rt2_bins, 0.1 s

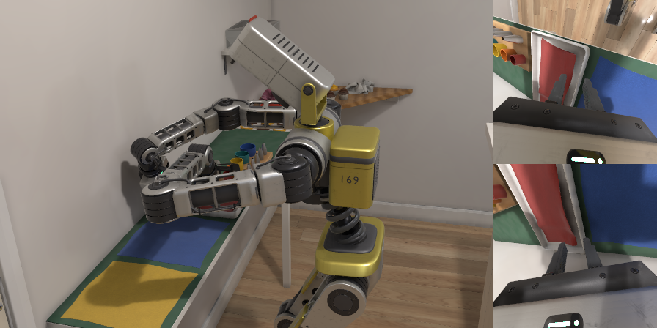R 523 -53 77, 4 -48 -87, 1 87 -48, 32. L 350 -56 78, 1 -49 -87, -1 87 -49, 32. Base. Camera -223 1370 856, 29 -87 -40, -95 -30 -4

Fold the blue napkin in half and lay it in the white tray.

0 128 136 134 136 129 129 174 128 136 134 137 129 128 172 128 128 128
